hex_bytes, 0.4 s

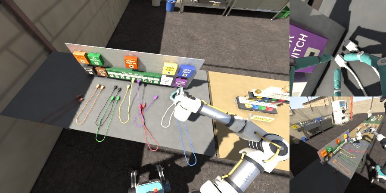R 264 721 417, 20 58 79, -15 81 -56, 30, tips 0 -21 200, 19 10 199, -18 11 200. Base. Camera 750, 0 89 46, 100 0 0

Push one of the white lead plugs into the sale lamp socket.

7FE80B893800800800D4D800800800800800800800800800800800800
